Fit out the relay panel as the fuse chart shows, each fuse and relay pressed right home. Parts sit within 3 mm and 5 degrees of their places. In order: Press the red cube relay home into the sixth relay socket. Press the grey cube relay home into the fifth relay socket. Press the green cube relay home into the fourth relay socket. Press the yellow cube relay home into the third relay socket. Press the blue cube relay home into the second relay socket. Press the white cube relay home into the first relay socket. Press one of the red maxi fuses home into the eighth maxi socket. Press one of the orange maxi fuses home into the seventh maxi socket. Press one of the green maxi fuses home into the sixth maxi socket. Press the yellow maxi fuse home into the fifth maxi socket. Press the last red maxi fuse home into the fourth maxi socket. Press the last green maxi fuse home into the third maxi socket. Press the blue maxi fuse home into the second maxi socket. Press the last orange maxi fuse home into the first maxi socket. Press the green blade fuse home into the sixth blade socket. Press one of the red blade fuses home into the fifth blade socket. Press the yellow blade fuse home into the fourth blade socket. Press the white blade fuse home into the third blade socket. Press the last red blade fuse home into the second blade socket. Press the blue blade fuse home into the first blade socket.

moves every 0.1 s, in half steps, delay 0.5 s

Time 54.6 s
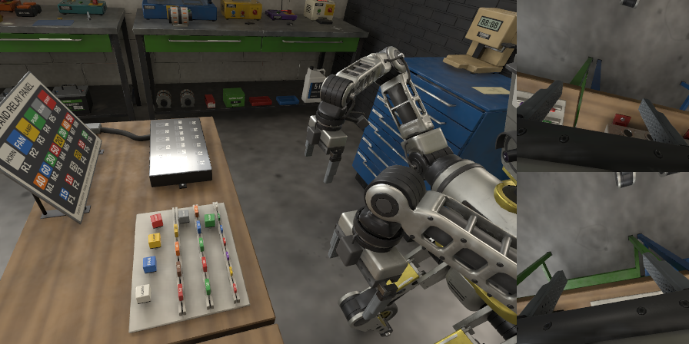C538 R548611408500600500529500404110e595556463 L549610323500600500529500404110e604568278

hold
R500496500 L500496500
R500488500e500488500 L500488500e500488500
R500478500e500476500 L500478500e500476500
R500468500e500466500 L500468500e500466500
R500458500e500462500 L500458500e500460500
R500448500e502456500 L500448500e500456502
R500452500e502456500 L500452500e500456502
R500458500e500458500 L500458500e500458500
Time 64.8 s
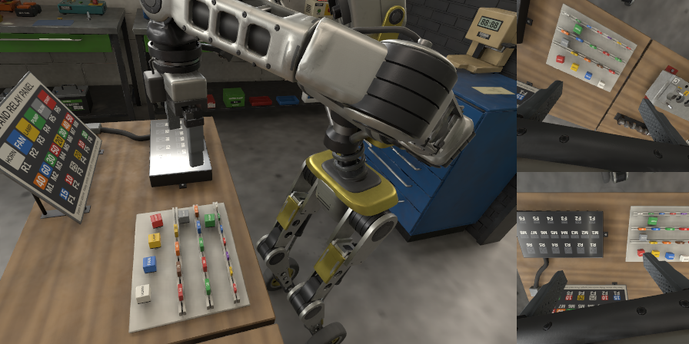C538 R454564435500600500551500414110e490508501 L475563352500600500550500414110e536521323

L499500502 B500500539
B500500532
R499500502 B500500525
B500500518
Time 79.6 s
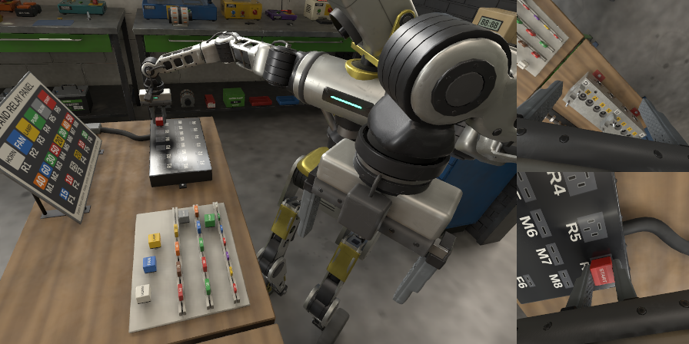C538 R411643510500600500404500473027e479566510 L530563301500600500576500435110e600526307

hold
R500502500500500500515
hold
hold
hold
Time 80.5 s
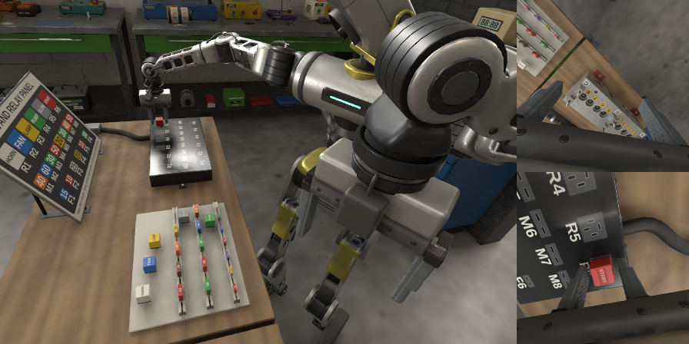C538 R411643510500600500404500473042e479566510 L530563301500600500576500435110e600526307

R515466466
R528468433500502500500
R538480406500518500500e526498514
R544492389500536500500e513506506
R547498381500544500500e502502500
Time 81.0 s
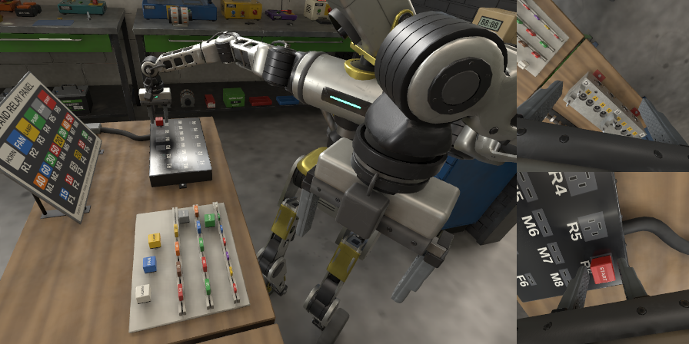C538 R411642510501600500404501473042e480566510 L530563301500600500576500435110e600525307

R549500380498544498500e489498494
R549500380498544498500e479500489
R549500380500546500500e470498484
R547500379500546500500e455494473
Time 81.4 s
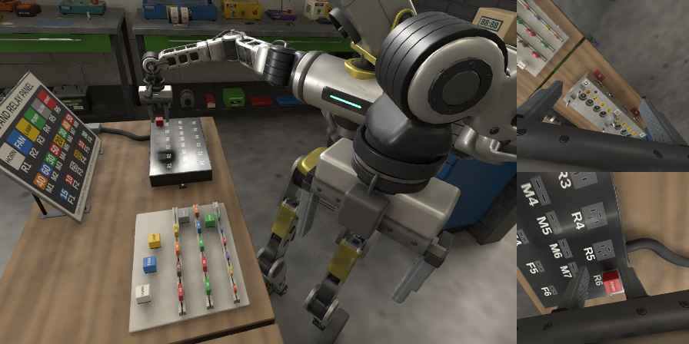C538 R417635496500600500402500479042e485565513 L530563301500600500576500435110e600525307

R547502379498544500500
R547500379498544500500
R549500382498546498500
R549500380498546498500
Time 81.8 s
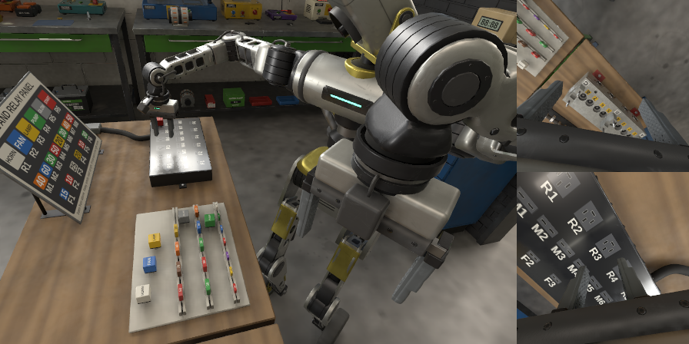C538 R427634470500600500401500512042e484565512 L530563301500600500576500435110e600525307

R547500379498544500500
R547502381500544500500
R547502383500546500500e436472384
R541510395498546500500e450474384
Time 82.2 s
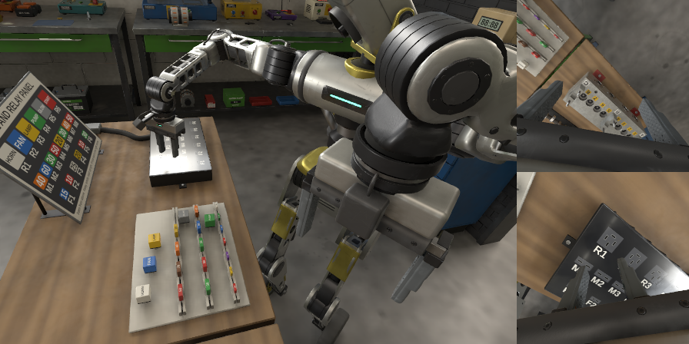C538 R438634443500600500410499544042e472562504 L530563301500600500576500435110e600525307

R535518410498546500500
R528530433498546500500
R519534454498542500500
R510530475500524500500
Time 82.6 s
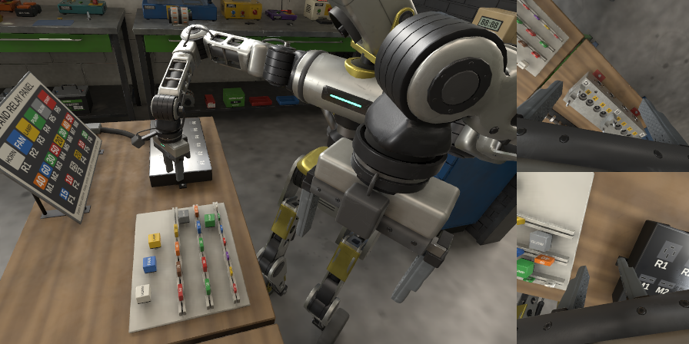C538 R449635417500600501430500572042e455557485 L530563301500600500576500435110e600525307

R503522490500508500500
hold
R498502502
hold
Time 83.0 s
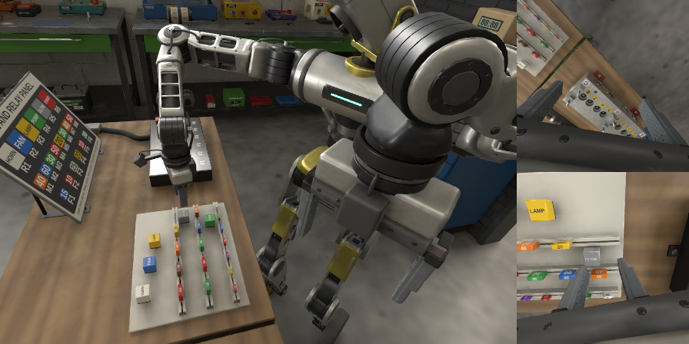C538 R457639397500600500459500591042e446554461 L530563301500600500576500435110e600525307

hold
R500514500500506500500
R500526500500510500500
R502530500500508500500
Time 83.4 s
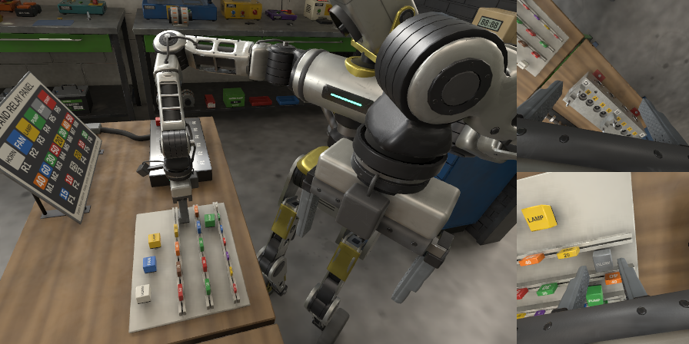C538 R458644393500600500470500595042e445556456 L530563301500600500576500435110e600525307

R500528500
R500518500
R500510500
hold
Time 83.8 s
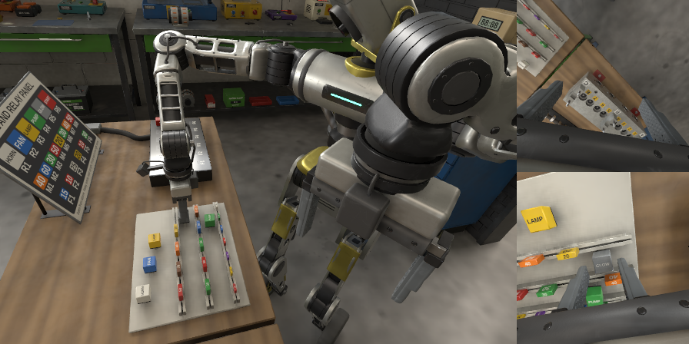C538 R458645393500600500472500596042e445556456 L530563301500600500576500435110e600525307

hold
R500498500498500500460
R500498500498500500460
R500500498500500500472
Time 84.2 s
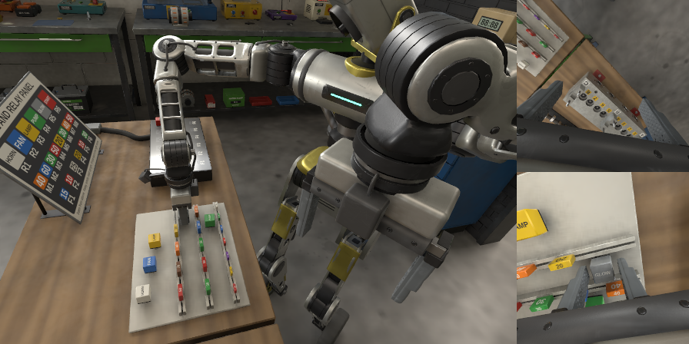C538 R458650393500600500475500597042e445559454 L530563301500600500576500435110e600525307

hold
R500500500
hold
hold
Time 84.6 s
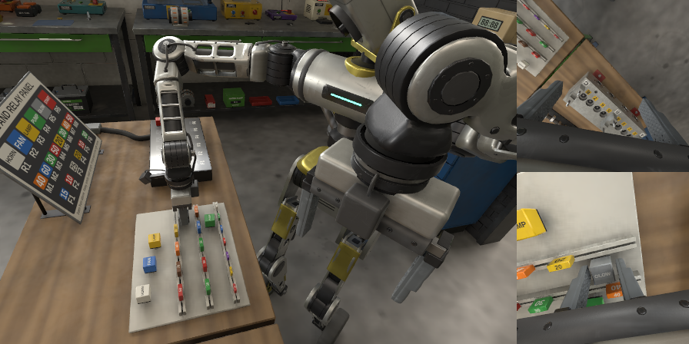C538 R458651393500600500475500597027e445559454 L530563301500600500576500435110e600525307

hold
R500484500
R499466504
R494442517
R482428538
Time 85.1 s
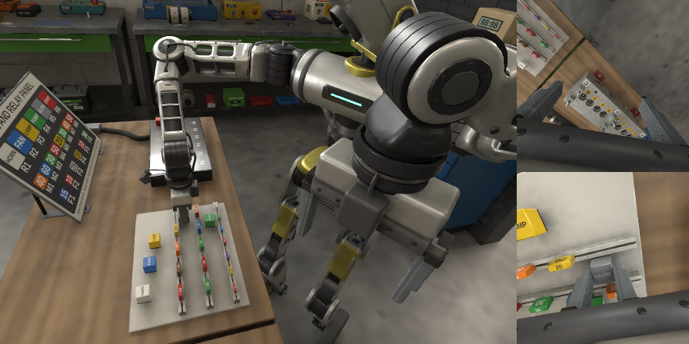C538 R458651393500600500475500597027e445559454 L530563301500600500576500435110e600525307

R469442574
R457466607
R451486620
R448496622502498500500
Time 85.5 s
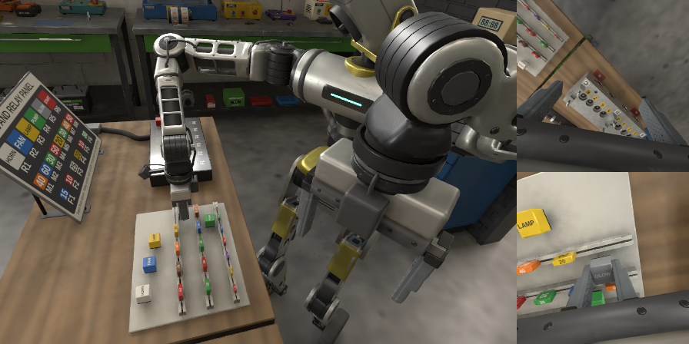C538 R458646394500600500475500597027e445558456 L530563301500600500576500435110e600525307

R448502622e576526602
R448502622e578532588
R448502622e575528571
R449502620e567522554
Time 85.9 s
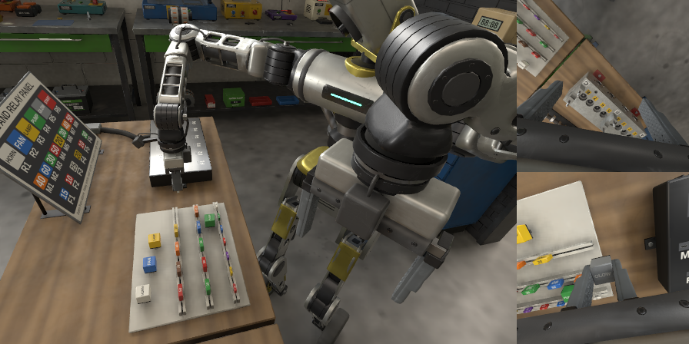C538 R450635412500600499475501597027e451555477 L530563301500600500576500435110e600525307

R450502622e561518543
R448500622e550514531
R448500622502498500500e537508521
R449500618e524502514
